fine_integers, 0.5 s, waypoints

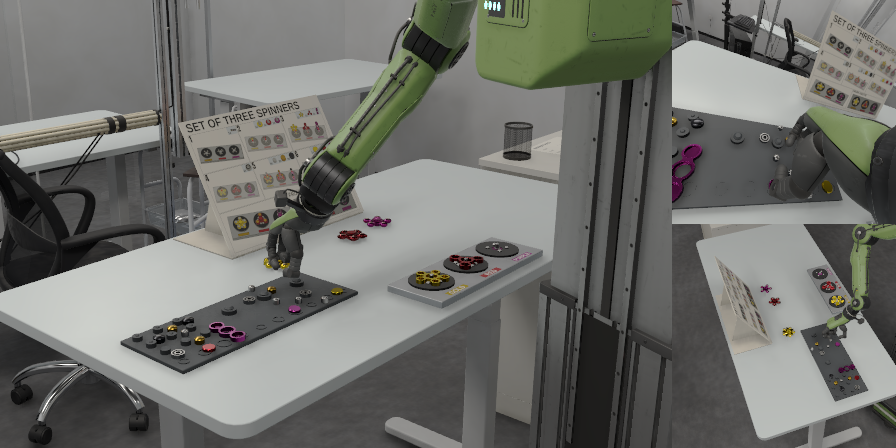R 168 -540 72, 17 4 -99, -2 -100 -4, 19, tips 17 23 106, 17 71 108, 6 44 74, -10 40 65. Camera 784 841 668, -44 -84 -32, -89 47 0
16844,-53990,7249,-30912,399,-2581,1887,1707,2322,10634,1735,7060,10810,638,4358,7428,-978,3986,6550

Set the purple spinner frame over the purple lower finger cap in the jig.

23241,-51206,6264,-30620,9580,-2255,1884,1702,2317,10632,1738,7064,10806,638,4367,7365,-980,3995,6525
